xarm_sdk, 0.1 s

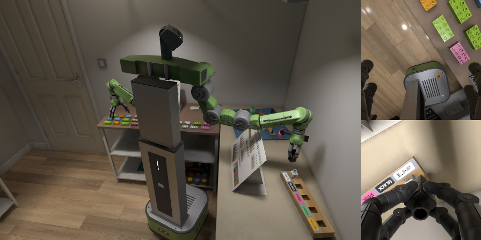R 155 -735 187, 0 -4 -100, 100 -5 0, 6, tips 19 -11 146, 18 11 146, -18 11 146, -18 -12 146. L 78 543 165, 0 0 -100, 96 -30 0, 126, tips 18 74 147, 18 -74 147, -18 -74 147, -18 74 147. Base. Camera -980 -699 1061, 71 45 -54, 50 -86 -5
right.set_servo_cartesian([155.2, -735.4, 186.6, 179.9, 2.4, 87.1])
right.set_gripper_position(39)
right.move_thumb(19.2, -10.6, 146.1)
right.move_index(18.4, 11.1, 146.1)
right.move_middle(-18.4, 10.7, 145.8)
right.move_ring(-18.4, -12.4, 145.6)
left.set_servo_cartesian([77.6, 543.1, 165.4, 179.9, -0.1, 72.8])
left.set_gripper_position(850)
left.move_thumb(18.4, 74.0, 146.6)
left.move_index(18.4, -74.1, 146.5)
left.move_middle(-18.4, -74.1, 146.5)
left.move_ring(-18.4, 74.1, 146.5)
base.move(0.0, 0.0, 0.0)

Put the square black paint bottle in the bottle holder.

right.set_servo_cartesian([100.9, -776.2, 183.6, 180.0, 3.0, 80.1])
right.set_gripper_position(0)
right.move_thumb(18.2, 6.0, 138.2)
right.move_index(18.4, -12.6, 134.1)
right.move_middle(-18.4, -11.9, 134.8)
right.move_ring(-18.4, 9.5, 134.7)
left.set_servo_cartesian([77.6, 543.1, 165.5, 179.9, -0.1, 72.8])
